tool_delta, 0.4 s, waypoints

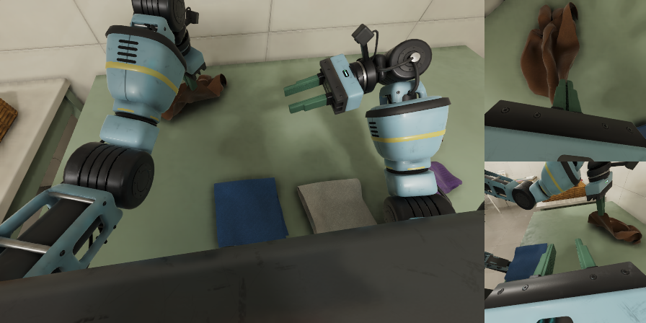R 109 295 344, -94 33 -9, -13 -11 99, 39. L -142 358 478, 3 97 25, 81 13 -57, 2. Base. Head -8 58. Camera 1282, 0 85 53, 100 0 0

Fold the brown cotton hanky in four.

R500500500 L498494440496507514498 E500500
